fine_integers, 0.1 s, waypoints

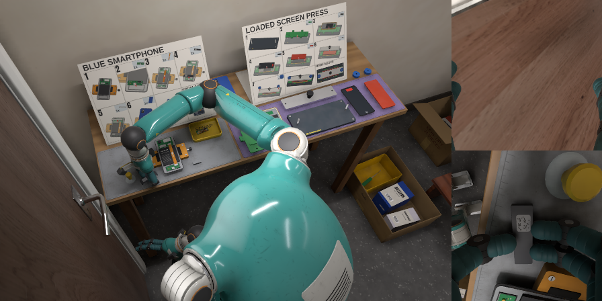R 462 43 807, 0 -1 -100, 98 -18 0, 11, tips 0 -18 129, 12 12 130, -12 10 131. L 313 204 593, 47 53 -71, -80 -8 -59, 126, tips 0 75 145, 12 -74 147, -12 -74 147. Base. Camera -115 340 1903, 34 -42 -84, -77 -63 1
46151,4340,80653,24051,20140,-95,1136,0,-1772,12940,1152,1168,13034,-1152,982,13085,31347,20433,59331,-18714,14371,-744,12610,0,7511,14546,1151,-7405,14655,-1151,-7405,14655,0,0,0

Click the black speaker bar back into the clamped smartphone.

46123,4349,80605,24048,20144,-103,0,0,-1351,12864,1152,768,12934,-1151,930,12988,31345,20435,59334,-18646,14373,-722,12610,0,7511,14546,1151,-7408,14653,-1152,-7408,14653,-8,12,0
